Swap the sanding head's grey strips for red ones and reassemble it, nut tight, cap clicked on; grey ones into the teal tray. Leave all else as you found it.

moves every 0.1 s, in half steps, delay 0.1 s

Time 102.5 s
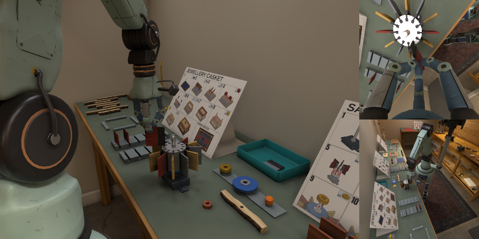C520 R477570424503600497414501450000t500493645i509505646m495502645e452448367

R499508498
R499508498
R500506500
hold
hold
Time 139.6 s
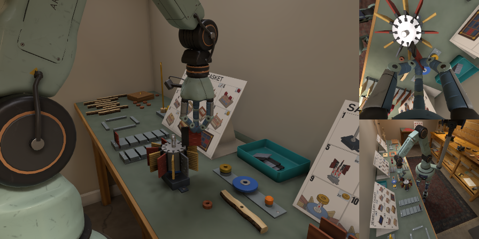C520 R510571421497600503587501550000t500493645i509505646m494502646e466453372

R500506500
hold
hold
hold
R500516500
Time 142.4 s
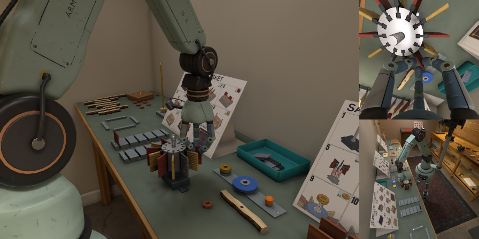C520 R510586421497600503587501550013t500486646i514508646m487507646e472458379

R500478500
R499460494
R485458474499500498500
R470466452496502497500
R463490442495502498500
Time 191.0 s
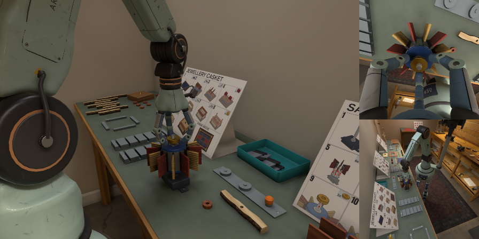C520 R493578422500600499546499411047t500468646i527516646m473516646e460452374

R500500500500386500500
R500500500500386500500
R500500500501388502500
R500500500501388502500
R500500500500386500500
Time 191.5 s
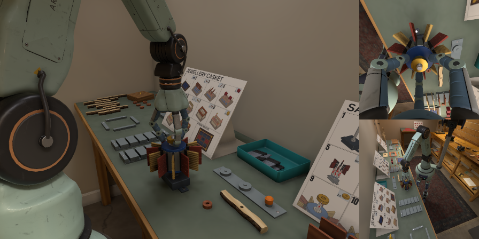C520 R493578422500600500600500499047t500468646i527516646m473516646e460452373

R500500500500386500500
R500500500500386500500
R502500499500386500500
R500500500500386500500
R500500500500386500500
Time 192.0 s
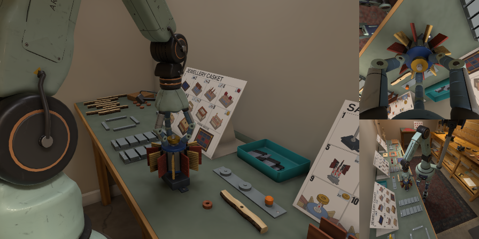C520 R493578422500600500548500588047t500468646i527516646m473516646e460452373

R500500500500384500500
R500500500500386500500
R500500500500386500500
R500500500500386500500
R500500500500386500500
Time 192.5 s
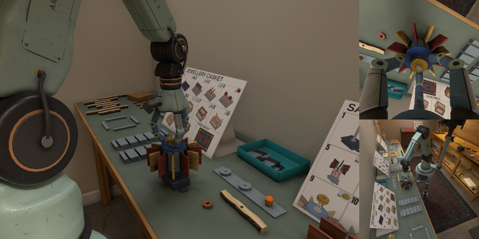C520 R493578422500600500445500584047t500468646i527516646m473516646e460452373

R500500500500386500500
R500500500502388499500
R500500500502386499500
R500500500500388500500t500504500i496498500m503498500
R500500500500410500500
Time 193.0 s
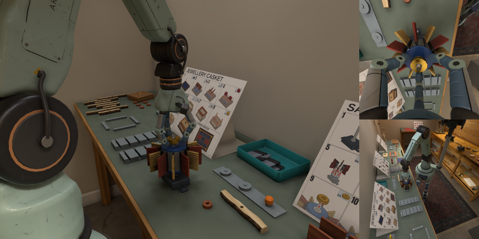C520 R493578422500600500400500491047t500469646i527516646m473516646e460452373

R500500500500436500500m503498500
R500500500500466500500t500504500i496498500m503498500
Rm503498500
Rt500504500i496498500m503498500
R500500500500504500500t500504500i496498500m503498500
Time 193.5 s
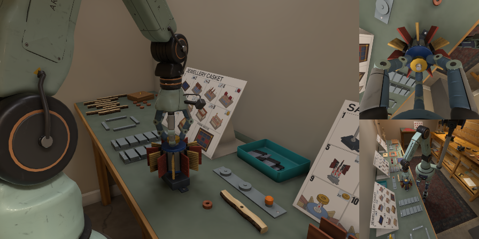C520 R493578422499600500412499452035t500475646i522513646m478513646e460453373

R500500500500524500500t500499500i500499500m501500500
R500500500500550500500t500507497i490494496m510494496
R500500500500580500500t500516493i480489489m519488490
R500500500500602500500t500518492i478488488m521486488
R500500500500612500500t500515493i482490490m518487490
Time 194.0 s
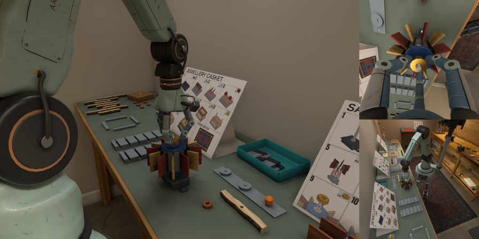C520 R493578422499600500400499497030t500476646i519511646m480513646e460452373

R500500500500614500500t500517492i480489488m520486488
R502500499498614501500t500519491i477487486m522484486
R502498499498614501500t500520491i476486486m523483485
R500498500500614500500i477486486
R500498500500614500500t500519491
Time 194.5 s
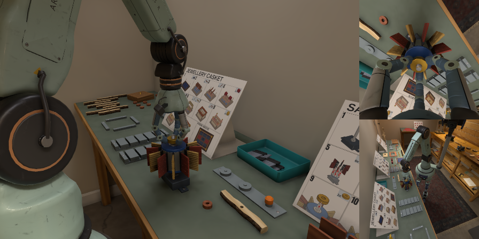C520 R493579423500600500450500587030t500477646i519512646m481513646e460453374

R501498497500614500500
R501500497500616500500
R499498498500616500500
R499498498501616502500
R499498498501612502500m522482485
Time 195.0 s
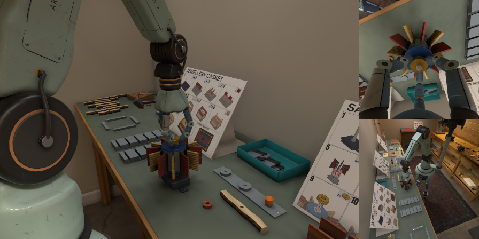C520 R493579423500600500553500585030t500477646i519512646m481513646e460453374

R499498498500612500500
R499498498500614500500
R499498498500614500500
R499498498500614500500
R499498498501614502500
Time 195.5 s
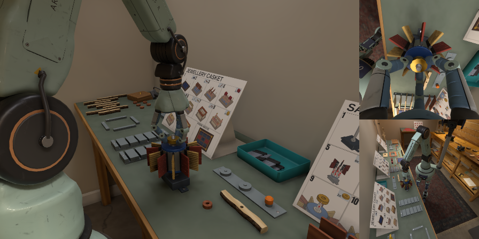C520 R493579423500600500600500494030t500477646i519511646m481512646e461453374

R499498498501616502500
R497498499500614500500m522481485
R497498499500614500500
R497498499500612500500
R498498501500614500500
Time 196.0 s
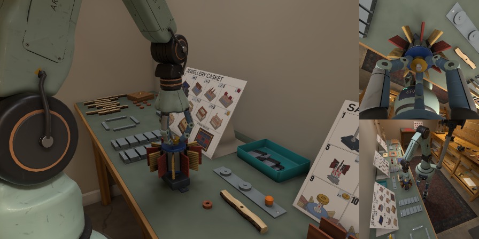C520 R493579422500600500541500409030t500477646i519511646m480512646e461453374

R498498501500610500500t500515493i482489490m517487490
R498498501500588500500t500505498i494496497m506495497
R498498501500564500500t500499500i501500500m499500500
R498498501500536500500t500497500i502502500m497501500
Rt500495500i503503500m496502500
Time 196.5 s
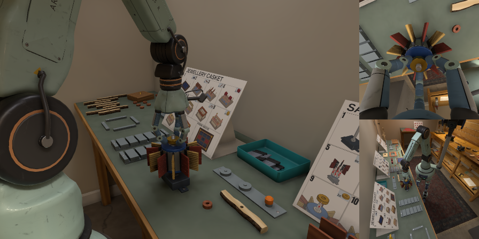C520 R493579422500600500462500408033t500475646i521512646m479513646e460452373

R500500500t500494500i506504500m494502500
hold
hold
hold
R500500500500476500500m499500501
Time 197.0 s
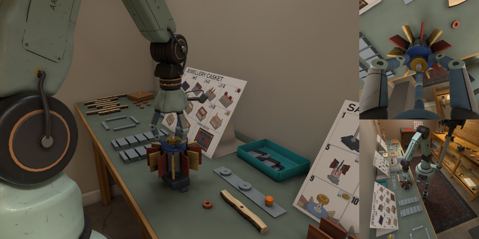C520 R493579422500600500460500408046t500468646i527516646m473516646e460452374

R500500500500448500500
R500500500500420500500
R500500500500398500500
R500500500500388500500
R500500500500386500500
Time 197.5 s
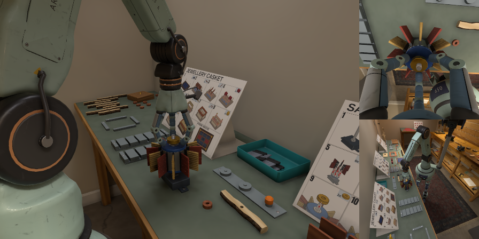C520 R493579422500600500526500403047t500468646i527516646m472516647e460453374

R500500500500386500500
R500500500500386500500
R500500500500386500500
R500500500500388500500
R500500500500386500500
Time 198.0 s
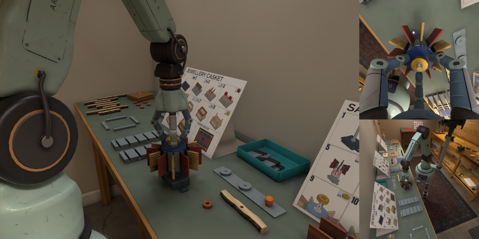C520 R493579422500600500597500477047t500468646i527516646m472516647e460453374

R500500500500384500500
R500500500500386500500
R500500500500386500500
R500500500500384500500
R500500500500386500500
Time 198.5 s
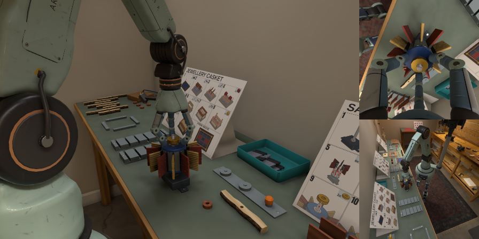C520 R493579422500600500565500576047t500468646i527516646m472516647e460452374

R500500500500388500500
R500500500500386500500
R500500500500384500500
R500500500500386500500
R500500500500386500500
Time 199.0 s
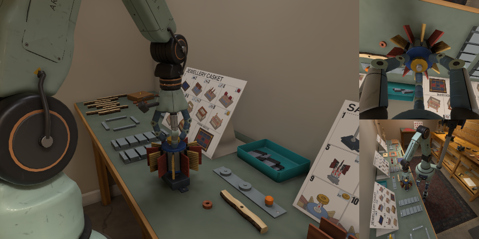C520 R493579422500600500464500593047t500468646i527516646m472516647e461453374

R500500500499386498500
R500500500499388498500
R500500500500386500500
R500500500500386500500
R500500500500390500500t500504501i497498501m505497500
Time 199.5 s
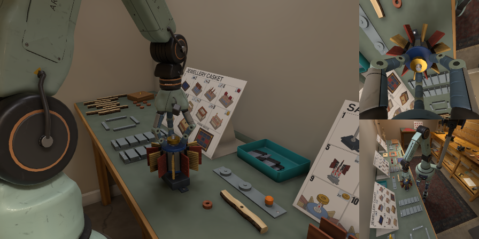C520 R493579422500600500401500513047t500468646i527516646m472516647e460453374

R500500500500410500500
R500500500500436500500t500504500i496498500m505497499
R500500500500466500500t500506500i495497500m505497500
Rt500506500i495497500m505497500
Rt500505500i495497500
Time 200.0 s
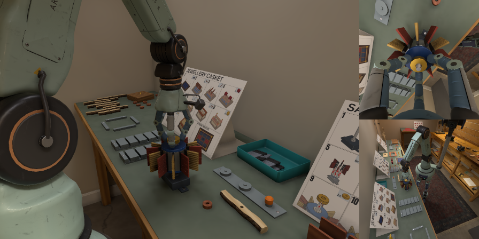C520 R493579422500600499412500453035t500475647i522513647m478512647e461453374

R500500500500504500500t500500499i495497500m500500499
R500500500500524500500t500509496i490494495m511494495
R500502500500550500500t500517493i481489490m521488489
R500502500500580500500t500518493i481490489m521487489
R500500500500602500500
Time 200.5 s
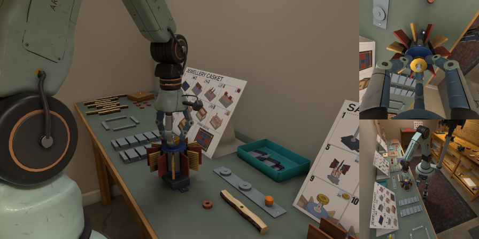C520 R493579422500600500402500478030t500477647i520511647m481512647e461453374

R500500500500610500500i480489489m520486489
R500500500500614500500t500519491i478487487m522484486
R500500500500614500500t500521490i476486485m525483484
R502500499500614500500t500522489i475485484m526482483
R501500497500614500500
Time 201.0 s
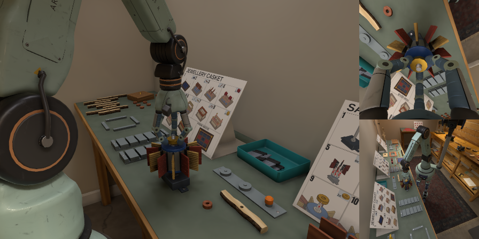C520 R493579423500600500433500574030t500477646i519512646m481512646e461453374

R499500498500614500500m525481483
R500500500501614502500
R499498498501614502500
R499498498500614500500
R499500498498616501500
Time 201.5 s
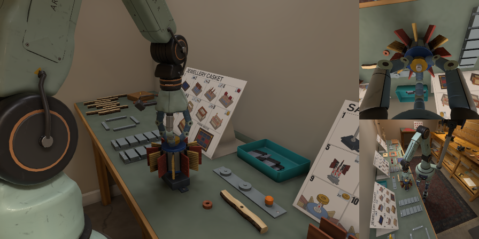C520 R493579423500600500533500594029t500477646i519512646m481512646e460453374

R499500498500614500500
R499498498500614500500
R499498498500614500500
R499500498501614502500
R499500498500614500500
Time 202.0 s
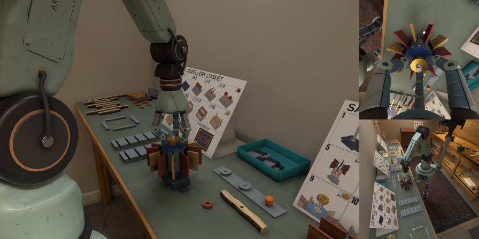C520 R493579423500600499599500516029t500477646i519512646m481512646e461453374

R499498498500616500500m525480483
R497498499500614500500
R499498498500614500500
R499498498500614500500
R498498501500614500500
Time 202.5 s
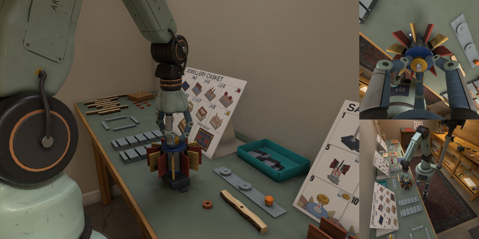C520 R493579422500600500560500420029t500477646i519512646m481512646e461453374

R498498501500614500500
R498498501500610500500t500517493i480488489m519485489
R500498500500592500500t500506498i493496497m507494497
R500498500500566500500t500499500i501500500m499500500
R498500501500534500500t500497500i503502500m498501500
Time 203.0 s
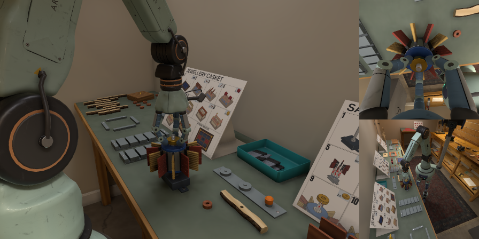C520 R493579422499600500469500405031t500476647i520512647m480512647e461453374

Rt500495500i504503500m496502500
R500500500t500493500i507504500m493503500
Rt500495500i506503500
Ri503501500
Rm499500500
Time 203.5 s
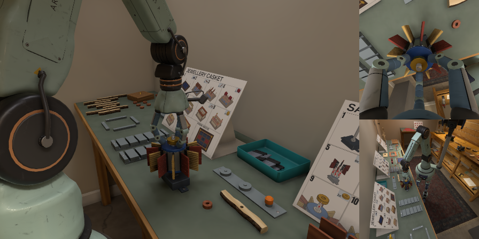C520 R493579422499600500460500408047t500468647i527516647m473516647e461453374

R500500500500496500500
R500500500499476498500
R500500500499452498500
R500500500500422500500
R500500500500398500500
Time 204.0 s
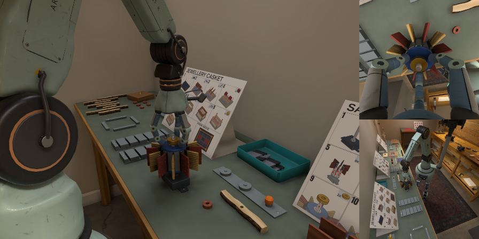C520 R493579422500600499485500401047t500468647i527516647m473516647e461453374

R500500500500388500500
R500500500500386500500
R500500500500386500500
R500500500500386500500
R500500500500386500500
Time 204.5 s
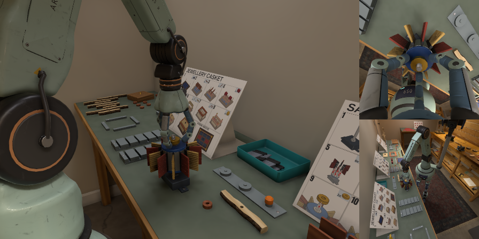C520 R493579422500600500579499439047t500468647i527516647m473516647e460453374

R500500500500386500500
R500500500498386501500
R500500500498384501500
R500500500500386500500
R500500500500388500500
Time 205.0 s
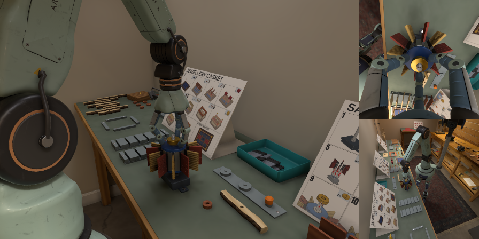C520 R493579422500600499591500542047t500468647i527516647m473516647e461453374

R500500500500388500500
R500500500500388500500
R500500500500386500500
R500500500500384500500
R500500500500386500500
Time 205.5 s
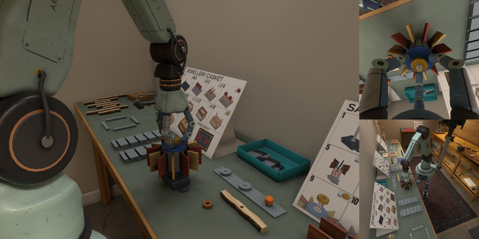C520 R493579422500600500506500600047t500468647i527516647m473516647e461453374

R500500500500388500500
R500500500500386500500
R500500500499384498500
R500500500499386498500
R500500500500388500500
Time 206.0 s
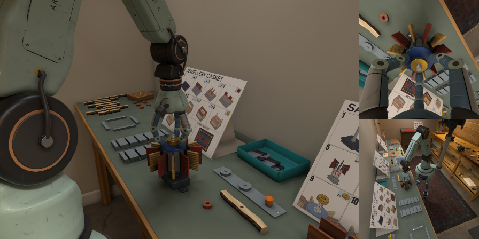C520 R493579422500600500415500553047t500468647i527516647m473516647e461453374

R500500500500386500500
R500500500500390500500t500505500i495497500m505497500
R500500500500410500500
R500500500500434500500t500505500m505497500
R500500500500466500500t500505500i495497500m505497500
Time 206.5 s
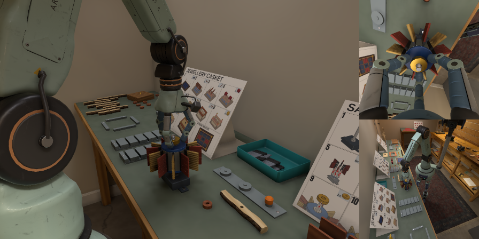C520 R493579422500600500408500461038t500473647i523513647m477514647e461453374

Rt500505500i495497500m505497500
Rt500503500i495497500m502499500
R500500500500504500500t500510496i487493494m513492494
R500502500500522500500t500521490i475485484m526485484
R500502500500546500500t500529483i466480474m535480474
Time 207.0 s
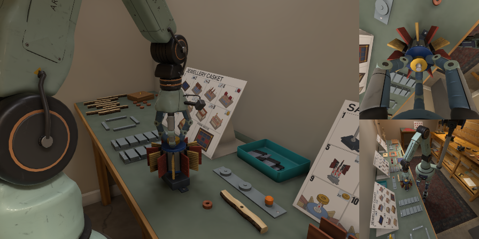C520 R493579422500600500411499454032t500476647i521512647m479512647e461453374

R500500500500576500500t500528484i467481476m533480475
R500498500500598500500
R500498500500606500500m531479476
R500498500500608500500
R500498500500608500500
